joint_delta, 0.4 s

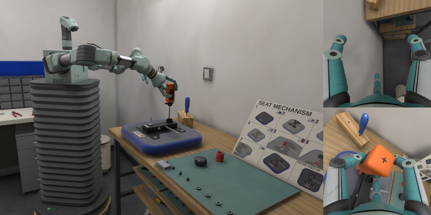R joints 104 40 -111 82 -103 37 -86, 730 -202 254, 68 35 -65, 53 -84 10, 44, tips 0 -38 146, 21 15 145, -24 11 145. L joints 62 61 -38 113 -132 103 -108, 536 305 266, 50 -31 -81, -51 -86 1, 142, tips 0 82 147, 71 -41 147, -71 -41 147. Torso joints 414. Base. Camera 768 -1505 479, -7 97 -24, 100 8 3

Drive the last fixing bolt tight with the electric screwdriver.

R493503500505490490512485t500530488i492478492m509485494 L500500500501500500500500 B500500500
